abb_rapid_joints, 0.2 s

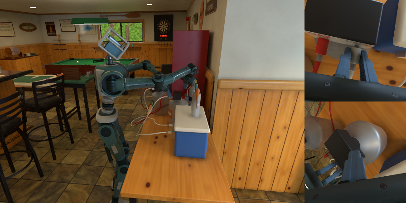R joints 90 7 -64 34 95 -93 -15, 628 -42 1157, -3 50 -87, 67 -63 -38, 0. L joints 96 22 -100 103 64 -69 71, 515 7 1069, 50 -15 -85, -29 -96 0, 18. Torso joints 486. Base. Camera 146 -1487 1605, 13 93 -36, 99 -14 -1
T_ROB_R: MoveAbsJ [90.0,6.9,-63.6,33.7,95.4,-92.6,-14.6], vmax, fine, tool0;
T_ROB_R: g_MoveTo 0.0;
T_ROB_L: MoveAbsJ [96.1,22.1,-99.8,103.3,64.0,-69.1,71.2], vmax, fine, tool0;
T_ROB_L: g_MoveTo 17.5;
Set_torso [486.4];
Set_base [0.0,0.0,0.0];

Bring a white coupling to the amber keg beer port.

T_ROB_R: MoveAbsJ [86.5,4.7,-63.6,31.2,93.9,-88.8,-17.5], vmax, fine, tool0;
T_ROB_L: MoveAbsJ [96.2,22.0,-99.7,102.8,63.2,-68.7,71.2], vmax, fine, tool0;
T_ROB_L: g_MoveTo 0.0;
